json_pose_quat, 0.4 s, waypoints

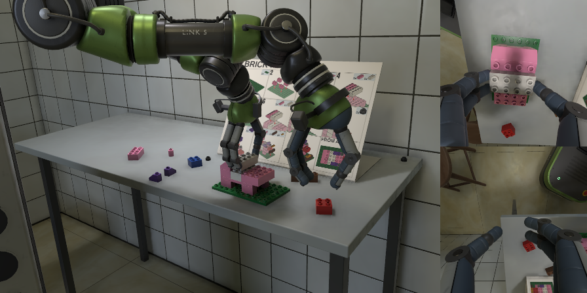R 397 -406 873, 0 -1 -100, -49 87 0, 33, tips 0 -26 146, 12 24 147, -12 24 147. L 416 -122 819, -2 0 -100, 93 36 -1, 57, tips 0 35 145, 12 -39 147, -12 -39 146. Base. Camera -20 -894 1138, 41 86 -31, 89 -45 -6
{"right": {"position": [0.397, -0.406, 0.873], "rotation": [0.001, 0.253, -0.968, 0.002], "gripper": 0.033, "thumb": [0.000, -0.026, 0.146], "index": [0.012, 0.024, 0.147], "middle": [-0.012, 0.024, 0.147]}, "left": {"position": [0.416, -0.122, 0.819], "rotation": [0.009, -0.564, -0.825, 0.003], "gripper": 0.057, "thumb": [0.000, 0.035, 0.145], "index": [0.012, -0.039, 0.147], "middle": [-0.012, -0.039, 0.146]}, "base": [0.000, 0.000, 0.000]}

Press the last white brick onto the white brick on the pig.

{"right": {"middle": [-0.012, 0.025, 0.147]}, "left": {"position": [0.415, -0.121, 0.815], "rotation": [0.008, -0.566, -0.824, 0.003], "gripper": 0.043, "thumb": [0.000, 0.010, 0.138], "index": [0.012, -0.017, 0.143], "middle": [-0.012, -0.017, 0.142]}}
